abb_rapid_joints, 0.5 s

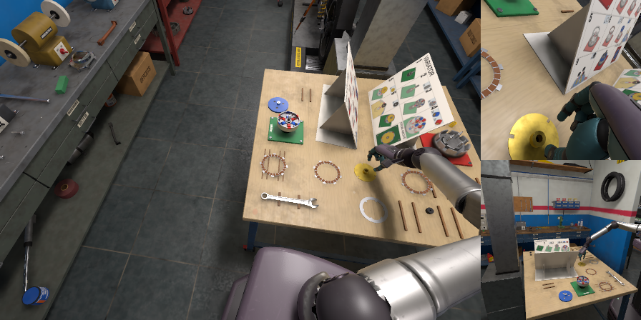R joints 51 89 54 62 -38 30 -50, 671 -170 73, 0 0 -100, 85 52 0, 22, tips 15 21 125, 15 72 126, 6 44 74, -10 40 66, -21 39 60. Torso joints 876. Base. Camera 8 175 907, 50 18 -85, 34 -94 0
MoveAbsJ [51.0,88.8,54.5,62.4,-38.1,29.5,-50.2], vmax, fine, tool0;
g_MoveTo 21.6;
Set_thumb [14.6,21.4,124.7];
Set_index [15.1,72.4,125.8];
Set_middle [6.2,43.5,73.8];
Set_ring [-10.2,40.0,65.9];
Set_little [-21.3,38.7,59.7];
Set_torso [875.6];
Set_base [0.0,0.0,0.0];

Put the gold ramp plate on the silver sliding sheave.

MoveAbsJ [50.3,91.4,54.3,60.3,-38.2,28.9,-51.6], vmax, fine, tool0;
g_MoveTo 21.7;
Set_thumb [14.7,20.8,124.7];
Set_index [15.0,72.1,125.8];
Set_middle [6.1,43.7,73.5];
Set_ring [-10.3,39.9,65.8];
Set_little [-20.9,38.7,59.8];
Set_base [0.0,0.2,0.0];
